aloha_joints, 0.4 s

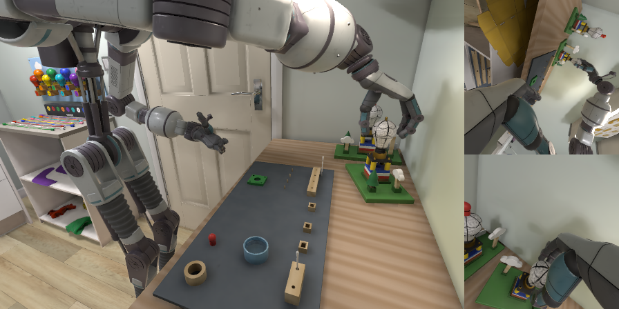R joints 87 14 -94 67 47 -64 69, 867 50 176, 0 -2 -100, 100 -7 0, 69, tips 21 13 153, 34 103 155, 9 102 155. L joints -33 19 0 119 128 -44 40, 319 127 146, 30 -72 62, -69 29 66, 119, tips 21 14 152, 30 -130 154, 6 -130 154. Torso joints 564. Base. Camera 632 -689 415, -26 88 -40, 96 25 -7
[-0.570, 0.333, -0.002, 2.076, 2.227, -0.759, 0.694, 1.00, 0.021, 0.014, 0.152, 0.030, -0.130, 0.154, 0.006, -0.130, 0.154, 1.517, 0.243, -1.642, 1.177, 0.824, -1.118, 1.213, 0.58, 0.021, 0.013, 0.153, 0.034, 0.103, 0.155, 0.009, 0.102, 0.155, 0.564, 0.000, 0.000, 0.000]

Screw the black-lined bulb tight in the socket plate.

[-0.570, 0.332, -0.003, 2.074, 2.228, -0.760, 0.694, 1.00, 0.022, 0.014, 0.152, 0.030, -0.130, 0.154, 0.006, -0.130, 0.154, 1.520, 0.316, -1.639, 1.137, 1.210, -0.778, 0.416, 0.58, 0.021, 0.013, 0.153, 0.034, 0.103, 0.155, 0.009, 0.103, 0.155, 0.564, 0.000, 0.000, 0.000]
